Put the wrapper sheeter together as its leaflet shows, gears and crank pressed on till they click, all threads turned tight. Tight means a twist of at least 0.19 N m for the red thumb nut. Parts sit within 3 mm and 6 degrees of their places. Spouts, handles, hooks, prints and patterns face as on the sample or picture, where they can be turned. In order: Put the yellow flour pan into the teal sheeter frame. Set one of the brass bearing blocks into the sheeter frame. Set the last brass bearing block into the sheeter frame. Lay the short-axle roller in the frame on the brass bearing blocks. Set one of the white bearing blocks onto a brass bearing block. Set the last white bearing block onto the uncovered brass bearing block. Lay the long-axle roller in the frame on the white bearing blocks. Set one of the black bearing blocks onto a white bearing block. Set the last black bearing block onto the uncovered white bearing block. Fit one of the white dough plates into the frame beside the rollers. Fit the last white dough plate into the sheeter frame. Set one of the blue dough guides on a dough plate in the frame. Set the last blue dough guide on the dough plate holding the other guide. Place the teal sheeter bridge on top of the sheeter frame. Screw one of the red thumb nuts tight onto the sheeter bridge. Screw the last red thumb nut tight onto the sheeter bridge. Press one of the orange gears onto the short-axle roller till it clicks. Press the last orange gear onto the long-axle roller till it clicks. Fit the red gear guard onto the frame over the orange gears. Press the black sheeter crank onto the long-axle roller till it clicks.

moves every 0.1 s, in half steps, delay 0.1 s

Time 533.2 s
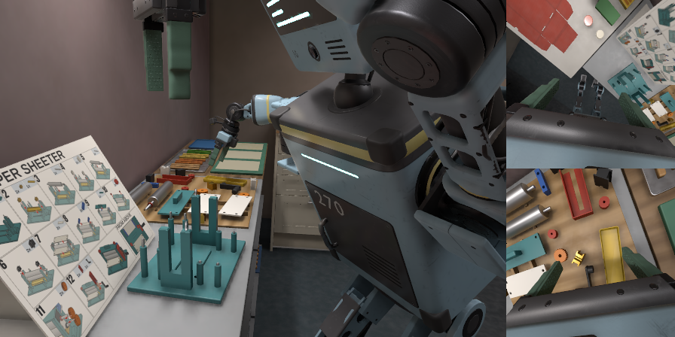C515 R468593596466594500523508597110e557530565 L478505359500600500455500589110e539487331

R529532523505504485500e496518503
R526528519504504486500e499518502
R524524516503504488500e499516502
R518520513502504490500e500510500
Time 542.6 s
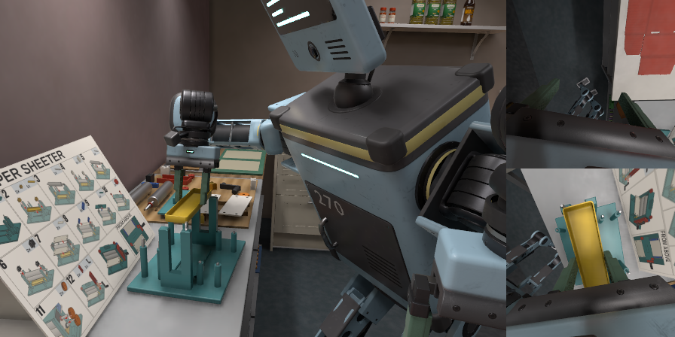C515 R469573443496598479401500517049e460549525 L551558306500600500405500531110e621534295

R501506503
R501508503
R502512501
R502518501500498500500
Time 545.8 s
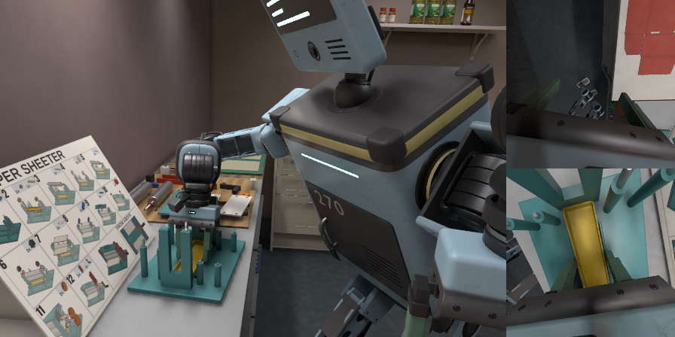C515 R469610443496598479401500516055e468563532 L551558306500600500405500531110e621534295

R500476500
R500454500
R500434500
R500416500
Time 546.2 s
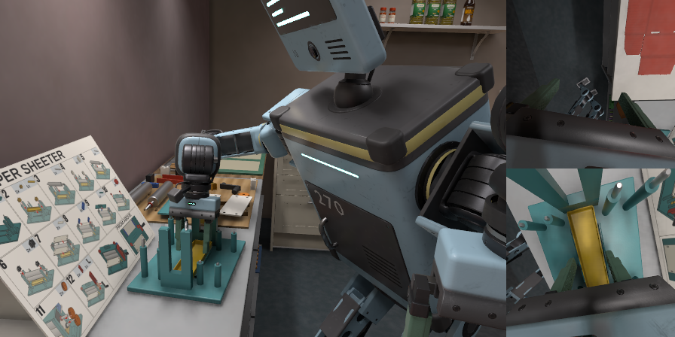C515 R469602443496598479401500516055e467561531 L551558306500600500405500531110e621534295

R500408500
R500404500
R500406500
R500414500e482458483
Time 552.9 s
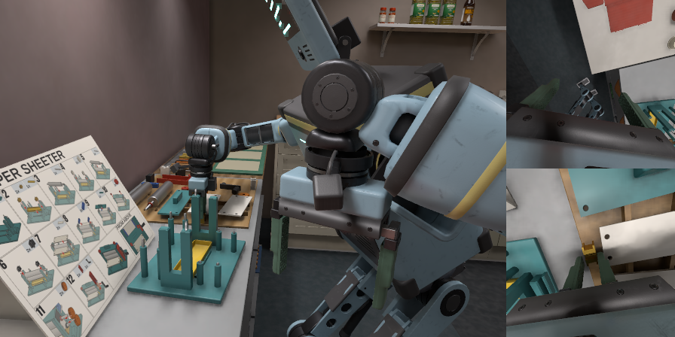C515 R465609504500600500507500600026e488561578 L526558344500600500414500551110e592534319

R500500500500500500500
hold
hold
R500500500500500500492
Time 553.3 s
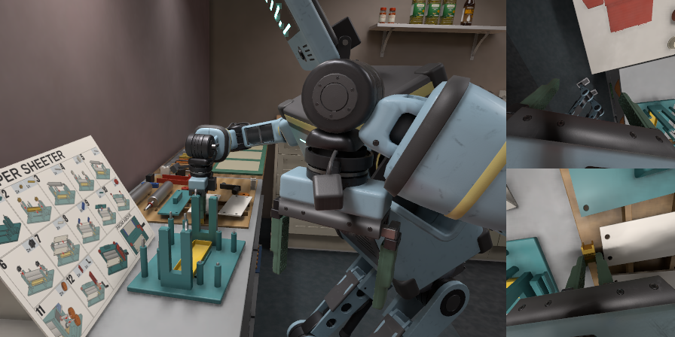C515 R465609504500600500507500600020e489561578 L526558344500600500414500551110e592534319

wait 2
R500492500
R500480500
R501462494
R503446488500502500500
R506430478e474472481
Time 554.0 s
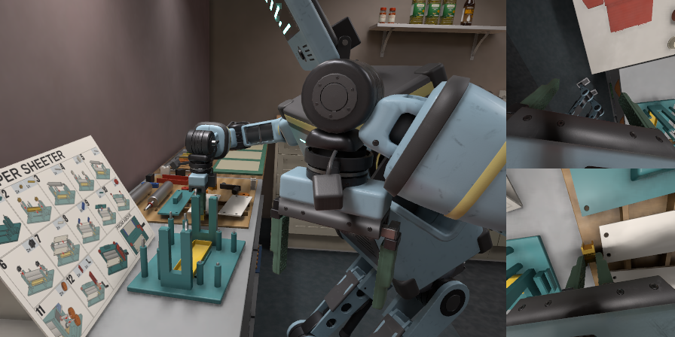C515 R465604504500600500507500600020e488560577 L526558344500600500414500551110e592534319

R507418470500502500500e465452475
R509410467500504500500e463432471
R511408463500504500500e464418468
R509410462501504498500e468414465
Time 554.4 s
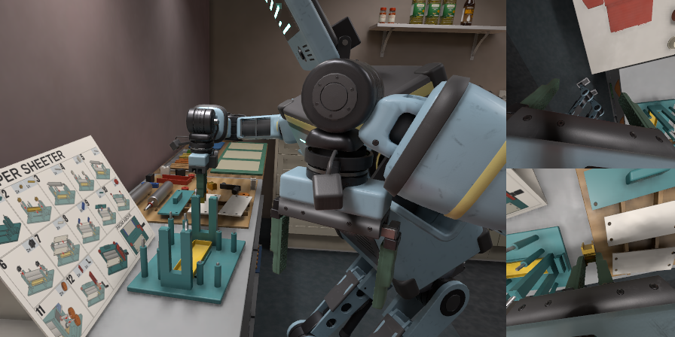C515 R467587498500600500509501600020e481550572 L526558344500600500414500551110e592534319

R510412460501504498500e473416463
R513420453500504500500e476424453
R513432444500504500500e477428450
R516454433500504500500e478442439
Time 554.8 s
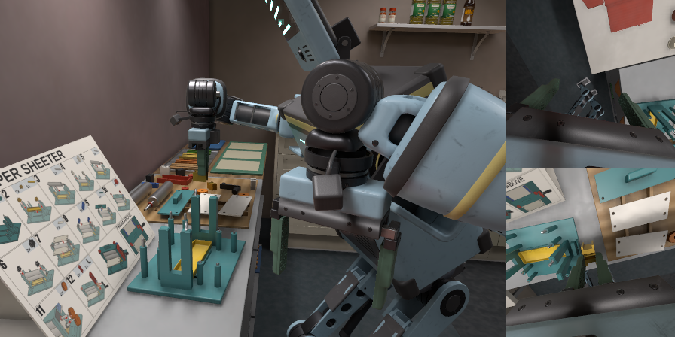C515 R470566487500600500512500599020e473528561 L526558344500600500414500551110e592534319

R521474423500504500500e473466430
R519498427500504500500e476484429
R516520439
R511534459498502499500
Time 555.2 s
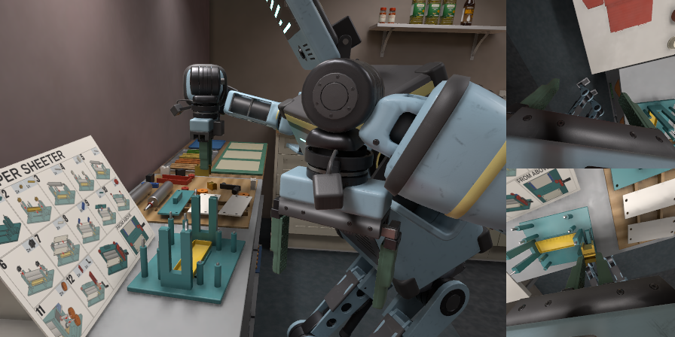C515 R473562474500600501515499599020e469523549 L526558344500600500414500551110e592534319

R506536478
R502532490
R501524498
R500512500
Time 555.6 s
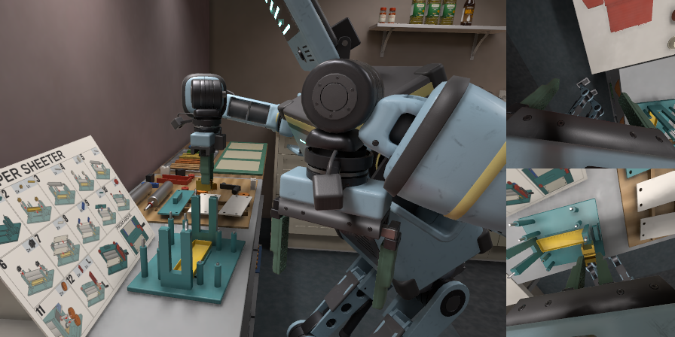C515 R475570467501600500516500599020e467527544 L526558344500600500414500551110e592535319

hold
hold
R501502498
R501508498
R501512498
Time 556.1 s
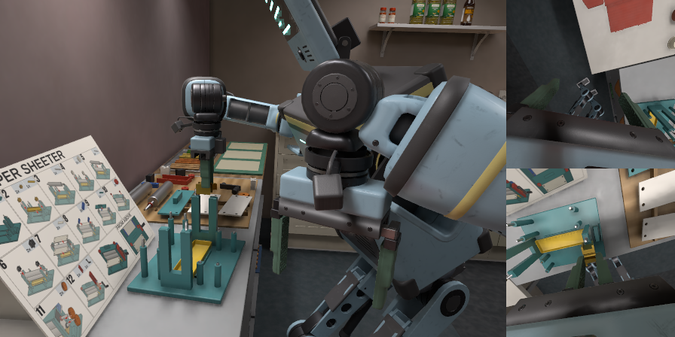C515 R475571467501600500516500599020e467528544 L526558344500600500414500551110e592534319

R501514498499500502500
R501524498
R500536500
R499550502
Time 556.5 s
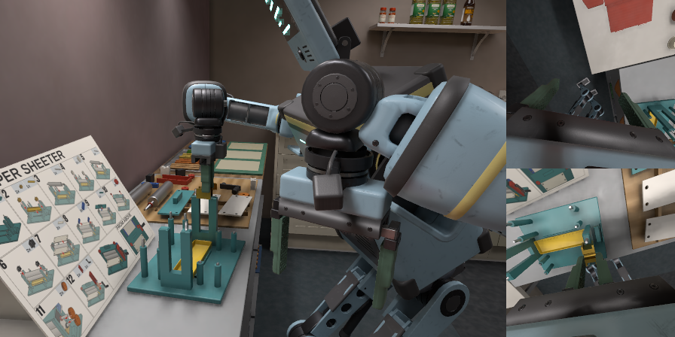C515 R475575467500600500516500599020e467530544 L526558344500600500414500551110e592535319

R500560500
R502566501
R502566501
R500558500
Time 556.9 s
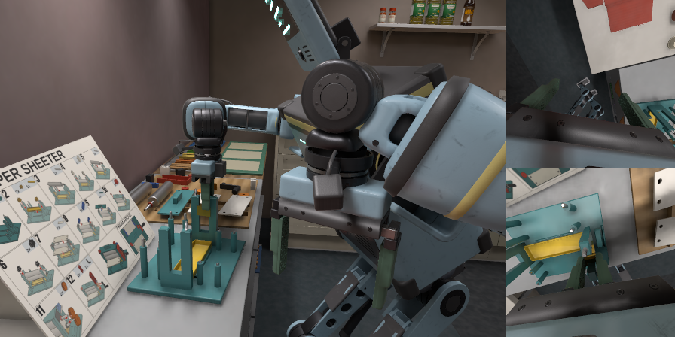C515 R475589467500600500516500599020e467539544 L526558344500600500414500551110e592535319

R500548500
R500530500e501510498
R500516500
hold
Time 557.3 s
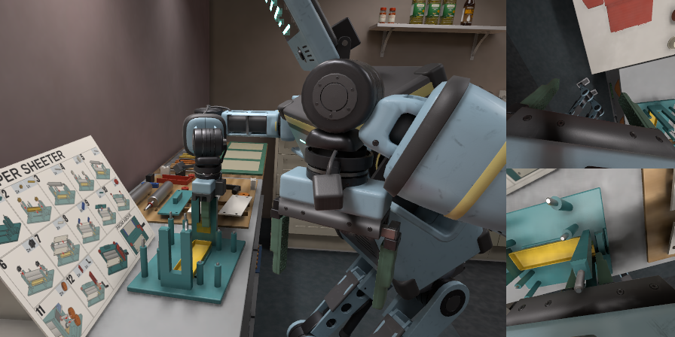C515 R475598467500600500516500599020e467542544 L526558344500600500414500551110e592534319

hold
hold
R500500500
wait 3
R500500500500500500510
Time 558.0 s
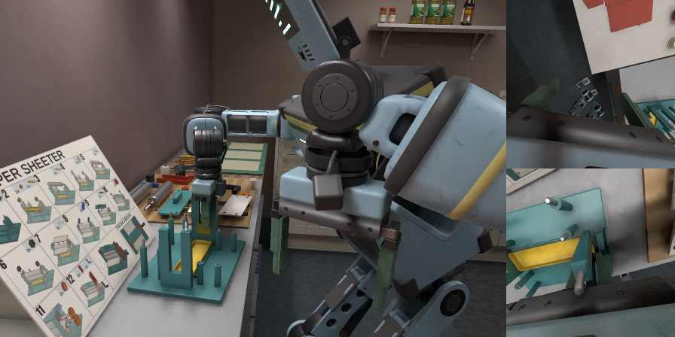C515 R475598467500600500516500599020e467542544 L526558344500600500414500551110e592534319

R500500500500500500506
hold
hold
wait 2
R500492500
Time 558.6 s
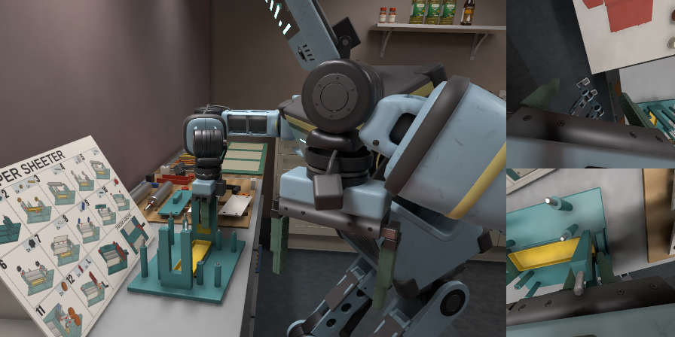C515 R475598467500600500516500599026e467542544 L526558344500600500414500551110e592534319

R500478500
R500454500
R500434500
R500420500
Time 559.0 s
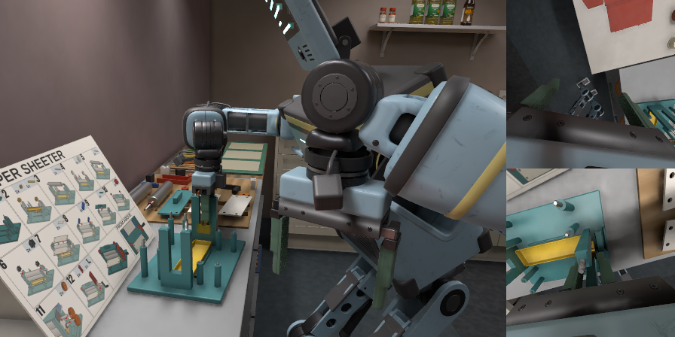C515 R475591467500600499516501599026e467540544 L526558344500600500414500551110e592534319

R498416504501496498511
R498426514501490498500
R498442528500484500500
R497462545500476500500
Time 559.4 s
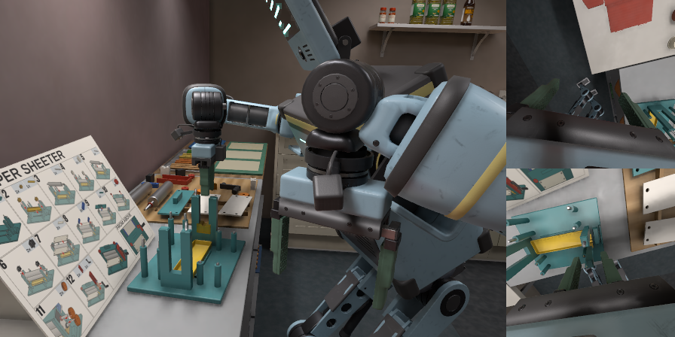C515 R475574469500600500511500599037e467531545 L526558344500600500414500551110e592534319

R495480557500468500500e520494556
R492492563500464500500e524502562
R493500565500462500500e527508564
R493510565500462500500e531514566
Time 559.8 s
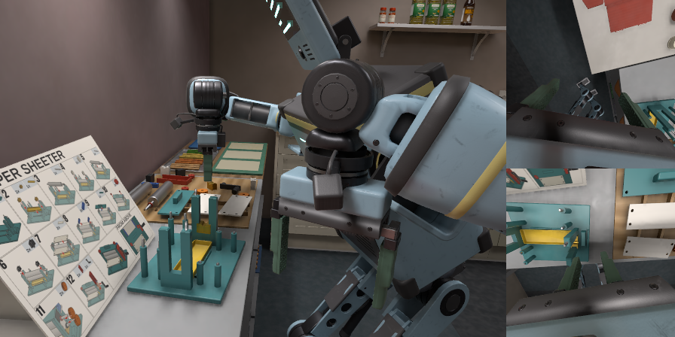C515 R474570481500600499487501599037e471529556 L526558344500600500414500551110e592534319

R494516564500462500500
R494520564502462501500
R494522564502462501500
R494522564500462500500
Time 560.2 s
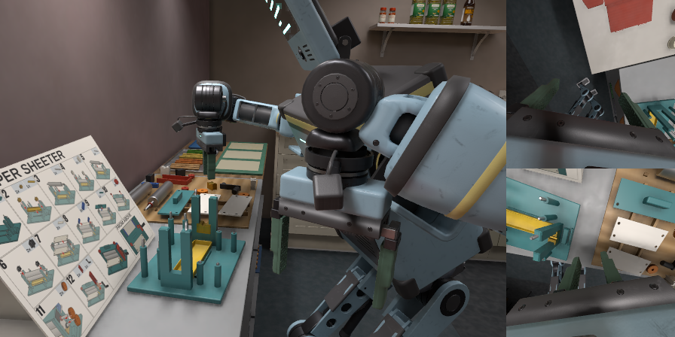C515 R472574496500600500459500591037e478533570 L526558344500600500414500551110e592534319

R494524564501462498500
R492522565501460498500
R494520564500460500500
R494522564500462500500
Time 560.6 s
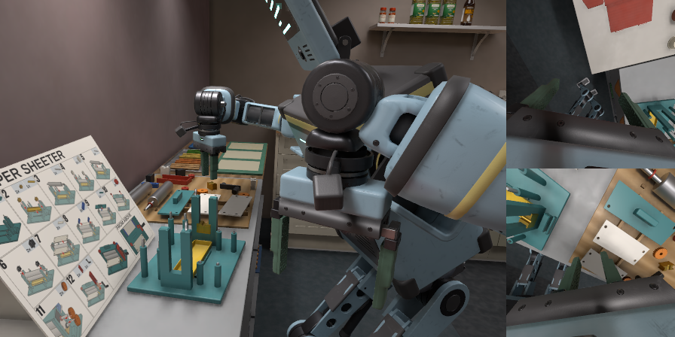C515 R471579510500600500434500575037e488537582 L526558344500600500414500551110e592534319

R494522564500462500500
R493522565500462500500
R492520565500462500500
R492520563500462500500
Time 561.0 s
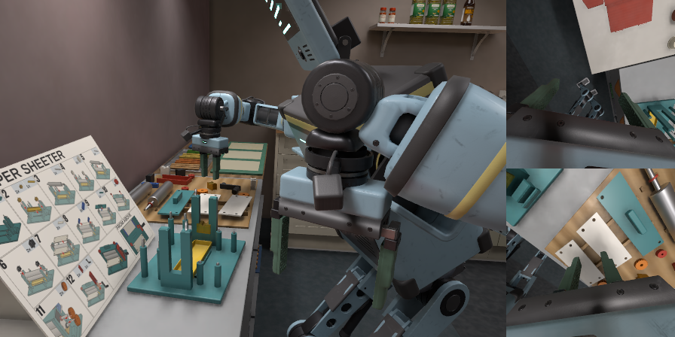C515 R469584526500600500414501551037e504539594 L526558344500600500414500551110e592534319

R494522564500460500500
R494522564500460500500
R494522564500462500500
R494520564500462500500
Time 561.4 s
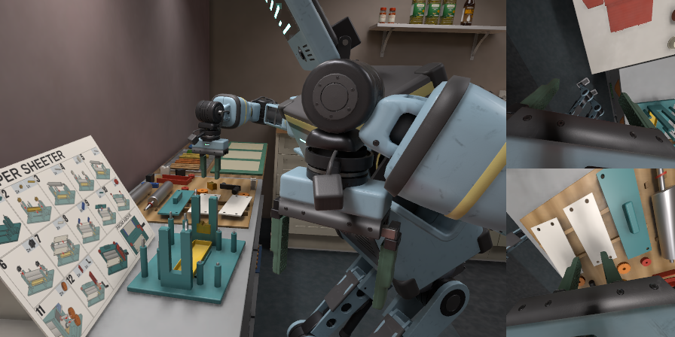C515 R468589540500600500403501524037e516539600 L526558344500600500414500551110e592534319

R494520564502460501500
R492522563500462500500
R492522563500462500500
R493522565500462500500
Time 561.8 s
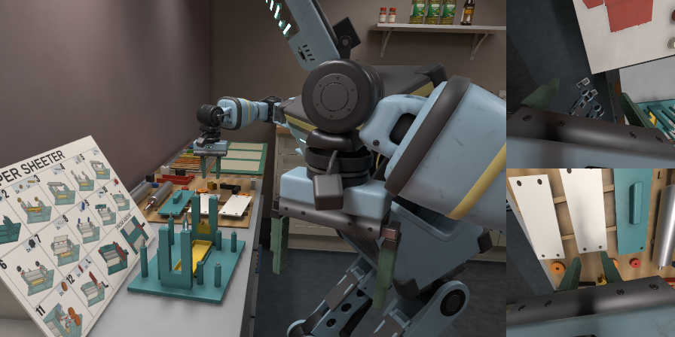C515 R466593552501600500400501499037e523538603 L526558344500600500414500551110e592534319

R494522564500460500500e535498510
R494520564500460500500e531500508
R492520563499462502500e528500507
R492520565499462502500
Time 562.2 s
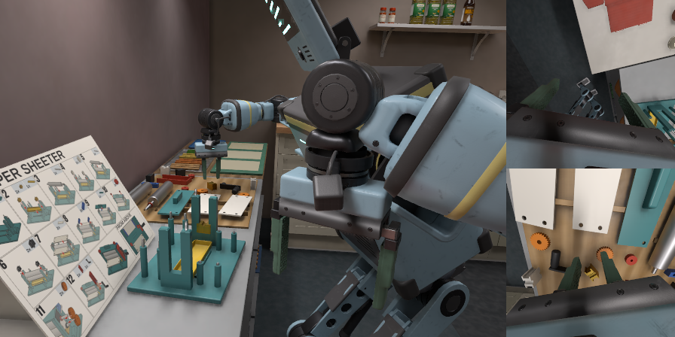C515 R465598568500600500406500466037e532537605 L526558344500600500414500551110e592534319

R492522563500462500500
R495520557501464498500
R496516551502470501500
R498512537502478501500
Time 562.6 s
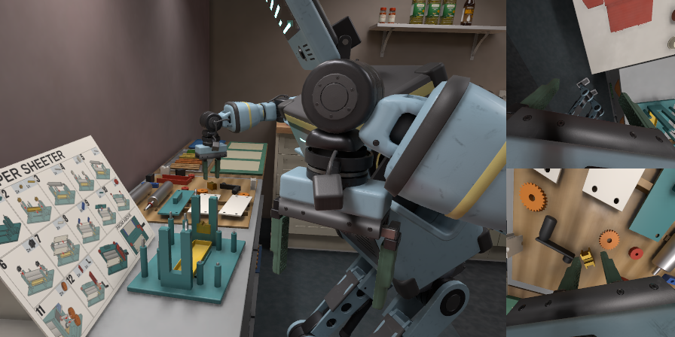C515 R463603580500600500418500443037e536536606 L526558344500600500414500551110e592534319

R498508523500486500500
hold
hold
R500500500
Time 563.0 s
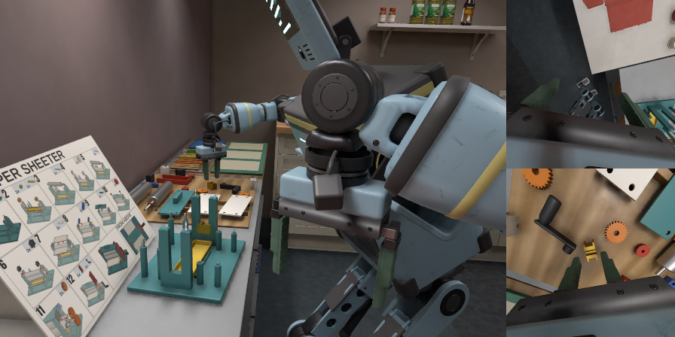C515 R463604584500600500421500438037e536536606 L526558344500600500414500551110e592534319

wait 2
R498504499500498500500
R497510501
R497518501502498501500
R497522501
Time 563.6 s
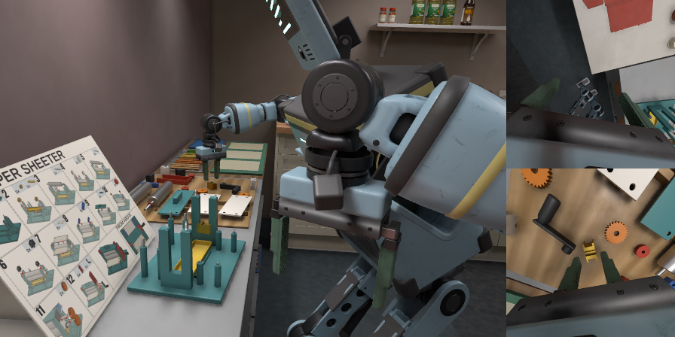C515 R463605584500600500422500437037e536536606 L526558344500600500414500551110e592534319

R497520501
R500514500499500502500
hold
hold
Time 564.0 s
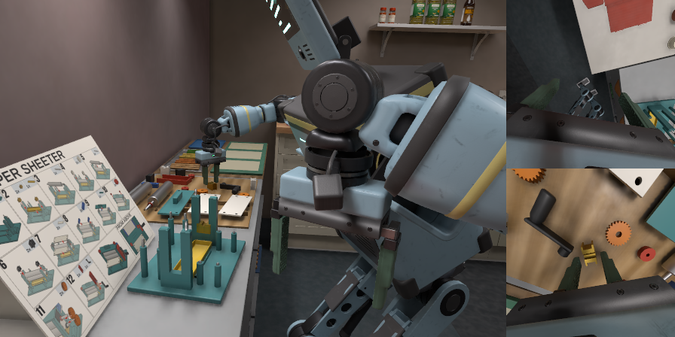C515 R462609584499600501422500437037e535536606 L526558344500600500414500551110e592534319

hold
R500500500500500500477
hold
hold
hold
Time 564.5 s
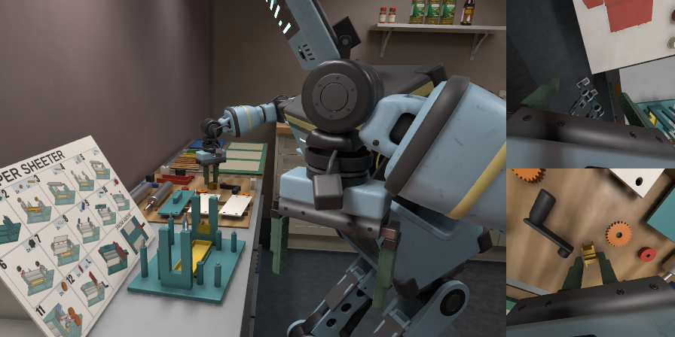C515 R463609584499600500422500437021e535536606 L526558344500600500414500551110e592534319

hold
hold
R500500500500500500490
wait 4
R500492500
R500480496
R499466479500498500500
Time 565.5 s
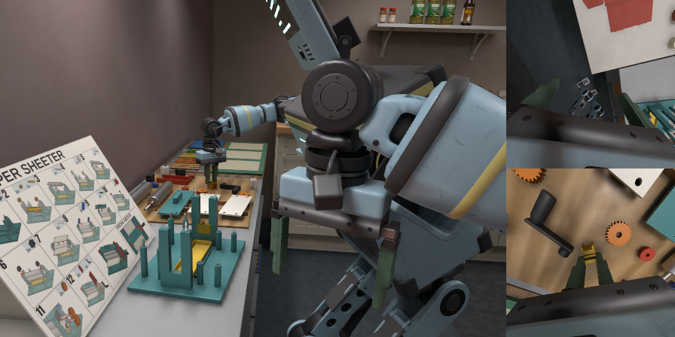C515 R463608584499600501422500437020e535536606 L526558344500600500414500551110e592534319

R501456461500494500500
R501452436500492500500
R500454416501490498500
R499456404501488498500
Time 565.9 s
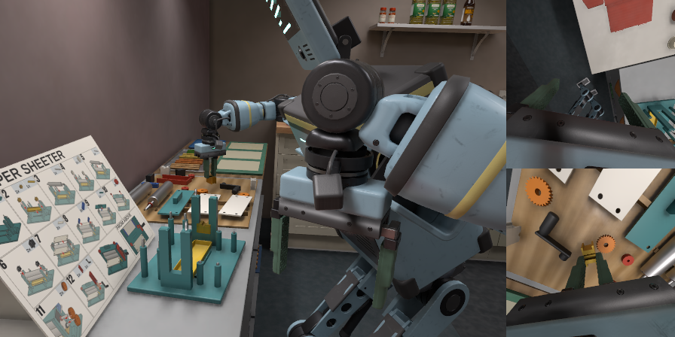C515 R463598573499600501425500434020e534536606 L526558344500600500414500551110e592534319

R500456401500486500500
R501456399498486499500
R501458399498486499500
R500458398500486500500
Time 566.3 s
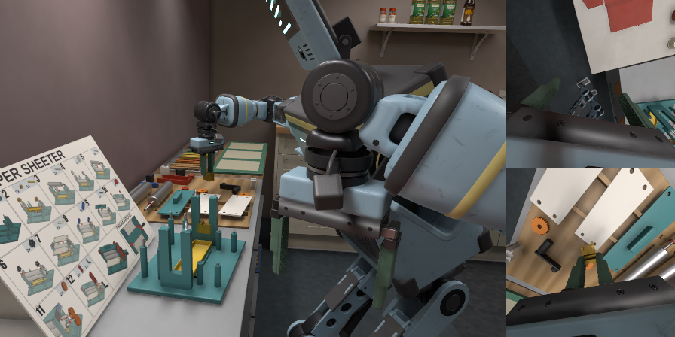C515 R463589551499600501432500426020e523537603 L526558344500600500414500551110e592534319

R500458396500486500500e415502464
R500458398500486500500e413496455
R501456399500486500500e414488448
R501458399498488499500
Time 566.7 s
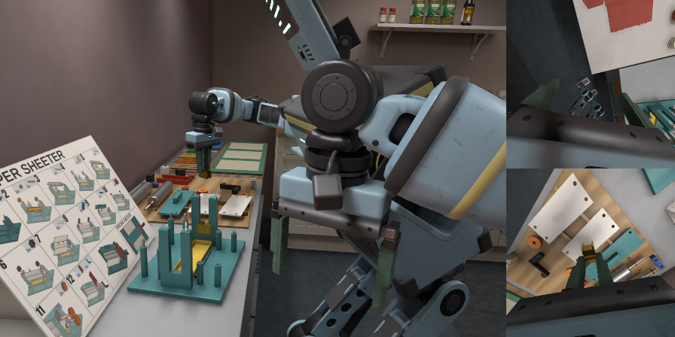C515 R463580529499600501441500420020e505538595 L526558344500600500414500551110e592534319

R500458398498488499500
R500458398498486499500
R500458398500486500500
R500460396500486500500e431474412
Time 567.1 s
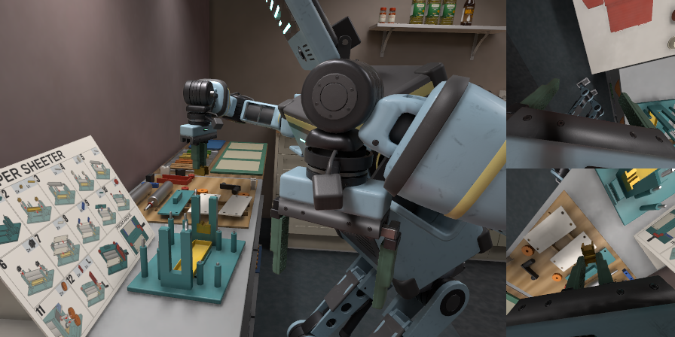C515 R463569503499600500450500413020e483534576 L526558344500600500414500551110e592534319

R500462396500486500500e443456411
R501470394500486500500e451458408
R499480394498488499500e457470404
R500492392498486499500e461484400
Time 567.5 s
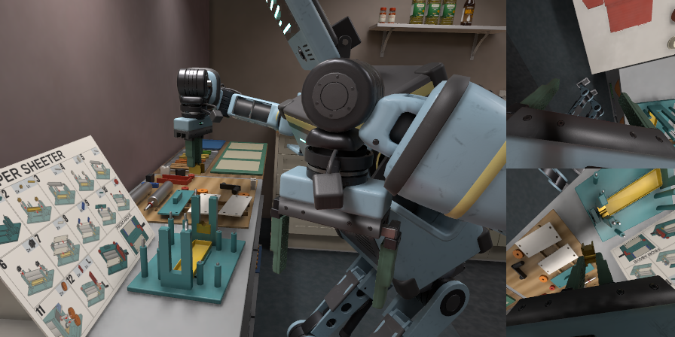C515 R463563480500600501459501409020e471526555 L526558344500600500414500551110e592534319

R499496389499486502500e470484395
R501498390499486502500
R501496390498486499500
R501496390498488499500
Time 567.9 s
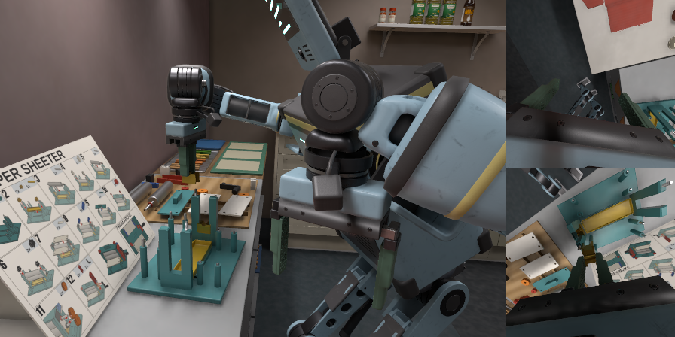C515 R464562459500600501468501405020e466524538 L526558344500600500414500551110e592534319

R499498389499488502500
R499498389499486502500
R500500392498486499500
R501510403498488499500
